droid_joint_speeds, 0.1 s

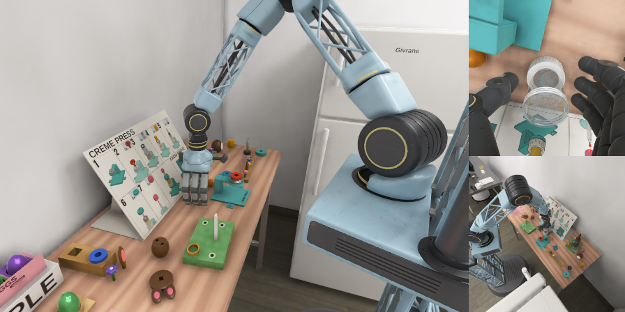R joints 21 45 34 119 -49 32 -71, 614 64 45, -1 0 -100, -50 86 0, 78, tips 0 -52 176, 30 50 178, 0 49 178, -30 50 178. Torso joints 582. Base. Camera 54 672 603, 50 -74 -45, -82 -57 3

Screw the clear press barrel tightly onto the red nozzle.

[-0.07, 0.07, -0.09, -0.01, -0.07, -0.08, 0.07, 0.48, 0.000, 0.000, 0.000, 0.000, 0.000, 0.000, 0.000, 0.000, 0.000, 0.000, 0.000, 0.000, 0.000, 0.000, 0.000, 0.00]
